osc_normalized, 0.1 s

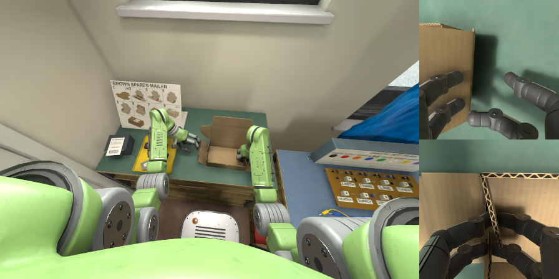R 464 -162 28, 5 0 -100, -1 100 0, 0, tips 18 1 144, 18 15 141, -18 7 138, -18 -7 139. L 484 144 71, -10 -55 -83, -4 83 -55, 46, tips 19 24 147, 18 -38 147, -18 -38 147, -18 -15 123. Base. Head 6 57. Camera 102 7 768, 54 5 -84, 10 -99 0

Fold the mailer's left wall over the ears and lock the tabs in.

[0.000, 0.000, 0.000, 0.000, 0.000, 0.000, 1.00, 0.000, 0.000, 0.000, 0.000, 0.000, 0.000, 0.000, 0.000, 0.000, 0.000, 0.000, 0.000, -0.002, -0.122, -0.002, 0.009, -0.003, -0.001, 0.28, 0.000, 0.000, 0.000, 0.000, 0.000, 0.000, 0.000, 0.000, 0.000, 0.000, -0.010, -0.016, 0.000, 0.000, 0.000, 0.000, 0.000]
